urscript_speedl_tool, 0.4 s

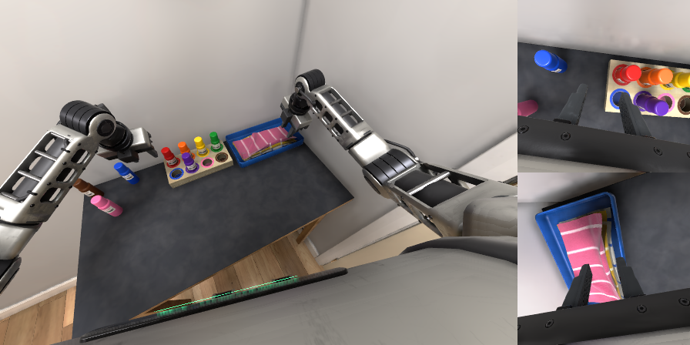R 107 438 503, -12 96 26, 43 29 -86, 36. L -354 408 349, -13 92 37, 94 0 35, 46. Base. Head -12 55. Camera 1313, 0 82 57, 100 0 0

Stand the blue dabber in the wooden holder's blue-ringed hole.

speedl(in_tool([0.000, 0.000, 0.000, 0.00, 0.00, 0.00]), a=5) # right
rq_move(171) # right
speedl(in_tool([0.024, -0.188, 0.036, 0.00, 0.00, 0.00]), a=5) # left
rq_move(147) # left
set_base([0.000, 0.000, 0.000])
set_head([0.00, 0.00])
